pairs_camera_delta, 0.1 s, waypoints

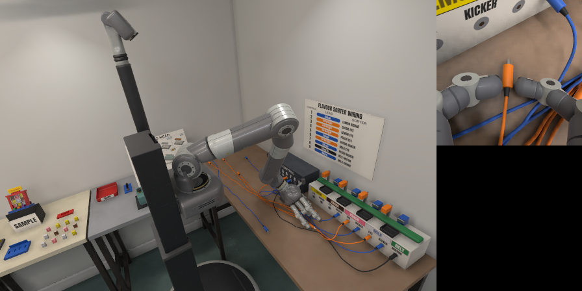R 467 328 1143, 76 65 -1, -27 30 -92, 13, tips 0 -20 158, 30 95 176, 0 16 161, -30 107 169. Base. Camera 882, -14 -88 -45

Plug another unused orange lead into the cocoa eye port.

position x=+0 y=+2 z=+1 rotation rx=+1.8 ry=+3.5 rz=+1.1 grip=+1 thumb thumb_x=+0 thumb_y=+0 thumb_z=+0 index index_x=+0 index_y=+0 index_z=+0 middle middle_x=+0 middle_y=+0 middle_z=+0 ring ring_x=+0 ring_y=-7 ring_z=+4 | base forward=+0 left=+0 turn_left=+0.0
